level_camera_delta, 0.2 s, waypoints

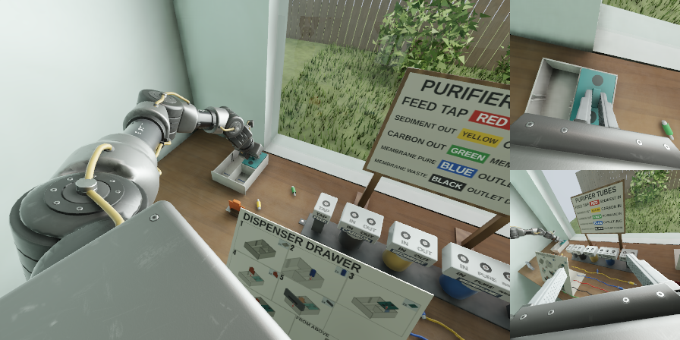R 579 276 -158, -10 35 93, 99 10 7, 110. L -2 662 742, 26 86 44, 86 0 -51, 13. Base. Head 46 45. Camera 738, 0 71 70, 100 0 0

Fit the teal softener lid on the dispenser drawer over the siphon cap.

R501500500 L500506500500500500487 B500500500 E497499
